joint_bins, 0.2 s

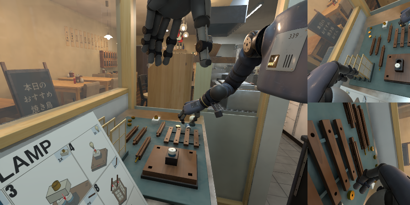R joints -3 50 -45 139 -18 -97 41, 333 -291 82, 2 -56 -83, 100 7 -2, 36, tips 15 21 124, 24 72 126, 6 72 125, -10 40 66, -21 39 60. L joints 62 59 -31 116 98 -90 -9, 451 230 386, 0 0 -100, -50 87 0, 96, tips 15 12 123, 21 -106 124, 4 -106 125, -13 -107 122, -28 -104 102. Torso joints 765. Base. Camera 482 520 380, 4 -97 -24, -100 -5 2

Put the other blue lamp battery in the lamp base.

120 137 129 125 119 127 139 97 128 128 128 128 128 128 128 128 128 128 128 128 128 128 128 127 128 128 128 128 129 127 255 128 128 128 128 128 128 128 128 128 128 128 128 128 128 128 129 128 128 128
